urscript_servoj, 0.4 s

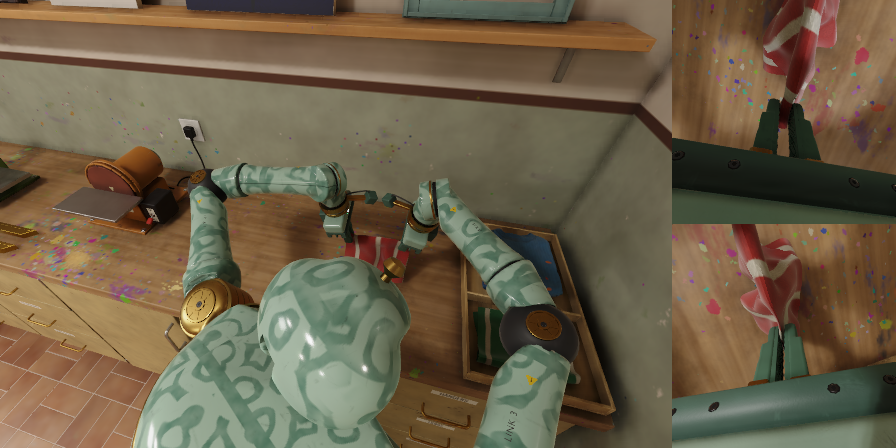R joints 121 -9 -95 59 -95 87 -78, 551 153 150, 10 31 -95, 86 45 24, 4. L joints 128 66 -95 125 127 -105 34, 474 275 151, 30 -6 -95, -81 -54 -22, 12. Torso joints 220. Base. Camera 52 -129 738, 50 53 -68, 72 -69 -1
servoj([2.1118, -0.1513, -1.6608, 1.0341, -1.6610, 1.5231, -1.3541]) # right
rq_move(245) # right
servoj([2.2369, 1.1605, -1.6642, 2.1813, 2.2250, -1.8251, 0.5977]) # left
rq_move(228) # left
set_torso([0.220])
set_base([0.000, 0.000, 0.0000])

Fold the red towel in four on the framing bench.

servoj([2.1128, -0.1202, -1.6653, 1.0799, -1.6613, 1.5265, -1.3516]) # right
rq_move(240) # right
servoj([2.2324, 1.1386, -1.6678, 2.1932, 2.2231, -1.8154, 0.6272]) # left
rq_move(240) # left
set_base([0.000, 0.000, 0.0002])
